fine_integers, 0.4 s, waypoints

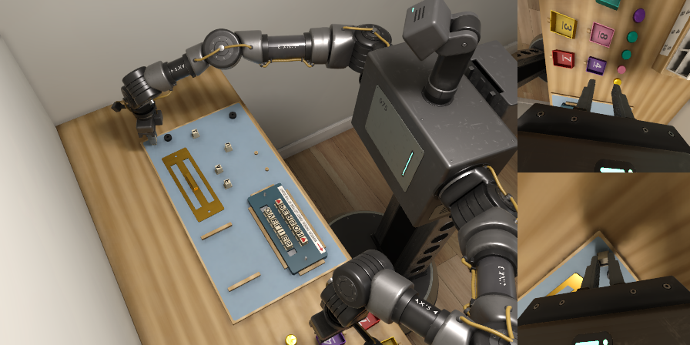R 669 -439 855, 0 0 -100, -29 -96 0, 16. L 420 330 998, 0 0 -100, 99 13 0, 31. Base. Camera 655 539 2061, -18 -51 -84, -94 34 -1
66892,-43922,85533,31040,-4605,5,1579,41969,33017,99785,-20681,-23649,3,3079,0,0,0

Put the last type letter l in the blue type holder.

66621,-43612,89554,31160,-4355,51,0,41967,33031,99781,-20680,-23647,-1,3079,2,0,2
